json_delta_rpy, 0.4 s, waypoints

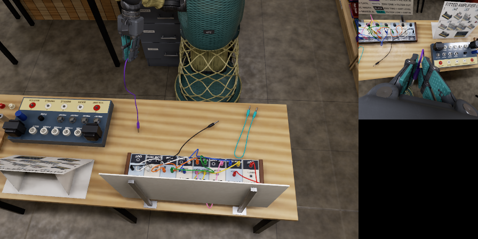R 681 -289 1326, 41 -15 -90, -34 -94 0, 12. Base. Camera 1381 21 2160, -46 -10 -88, -9 99 -7

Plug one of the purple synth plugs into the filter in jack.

{"arm": {"position": {"x": -0.8, "y": 1.3, "z": 0.7}, "grip": 0.00}, "base": {"forward": 0.1, "left": 0.0, "turn_left": 0.0}}
